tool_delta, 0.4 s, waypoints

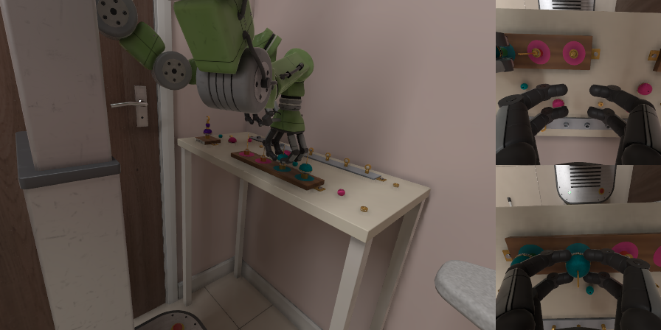R 116 222 699, -1 100 0, -64 0 76, 16, tips 19 -16 130, 18 15 131, -18 14 130, -18 -15 131. L 52 153 869, 0 100 0, -65 0 76, 28, tips 18 22 130, 18 -22 130, -18 -22 131, -18 22 130. Base. Camera 257, 2 32 95, 100 -7 0

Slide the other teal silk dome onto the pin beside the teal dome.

R500500504500500500485t500501499i500496498m500497499r500505498 L500500500500500500501t500500500i500500500m500500500r500500500
